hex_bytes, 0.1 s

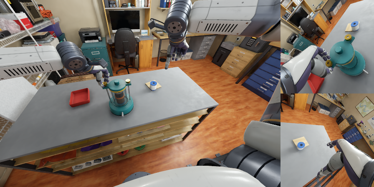R 164 235 466, 0 100 0, 57 0 82, 96, tips 15 -12 123, 24 105 124, 6 106 125, -10 40 66, -21 39 60. L -204 335 419, 0 100 0, -18 0 -98, 32, tips 15 -23 124, 23 -70 125, 6 -71 125, -10 -40 66, -21 -39 59. Base. Camera 568, 0 71 70, 100 0 0

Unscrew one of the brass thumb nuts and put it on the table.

8008008008008008000008008008008008008008008008008008008008008008007FD7FD7FB8028039F2A93800800800800800800800800800800800800800800800800800800
